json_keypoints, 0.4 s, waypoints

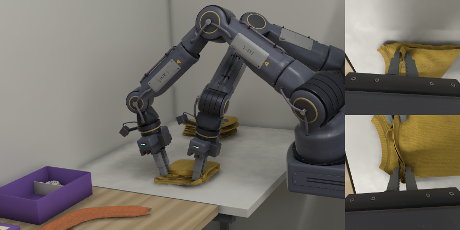R 409 197 805, 26 0 -97, 1 -100 0, 11. L 515 200 808, -25 -11 -96, 1 -99 11, 11. Base. Camera -308 1589 1362, 48 -85 -23, -87 -48 -5
{"right": {"points": [378.1, 197.0, 921.0, 409.0, 212.7, 805.0, 409.3, 181.5, 805.1]}, "left": {"points": [545.3, 212.2, 923.0, 514.8, 184.0, 809.3, 514.5, 215.2, 806.0]}, "base": [0.0, 0.0, 0.000]}

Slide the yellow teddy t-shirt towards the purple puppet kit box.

{"right": {"points": [378.7, 191.7, 921.0, 409.3, 205.4, 805.0, 409.6, 178.2, 805.0]}, "left": {"points": [545.8, 206.2, 922.2, 514.9, 183.3, 808.0, 514.7, 203.5, 805.9]}}
